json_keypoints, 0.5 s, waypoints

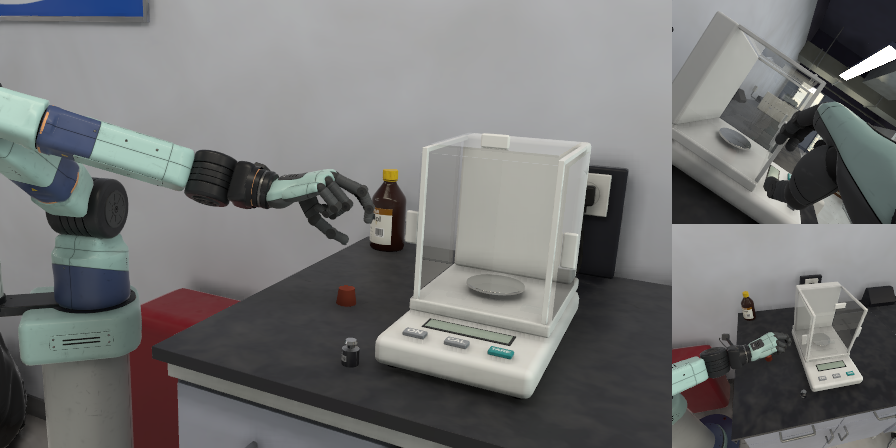R 428 -412 1027, 64 -33 -69, 59 -37 72, 40, tips 15 19 124, 23 74 126, 6 74 125, -10 40 66, -21 39 59. Camera 86 -1393 1289, 29 92 -24, 95 -30 3
{"arm": {"points": [351.3, -373.4, 1110.7, 410.7, -401.3, 1005.9, 445.8, -423.7, 1048.8], "thumb": [15.2, 19.2, 124.2], "index": [23.5, 74.2, 125.6], "middle": [6.0, 73.8, 125.0], "ring": [-10.1, 40.3, 66.3], "little": [-21.0, 38.8, 59.3]}}

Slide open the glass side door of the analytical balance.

{"arm": {"points": [355.2, -377.4, 1088.9, 413.0, -421.2, 988.8, 443.7, -444.4, 1034.5], "thumb": [15.3, 18.9, 124.2], "index": [23.4, 74.4, 125.4], "middle": [6.0, 74.0, 125.0], "ring": [-10.1, 40.4, 66.5], "little": [-20.7, 38.7, 59.3]}}
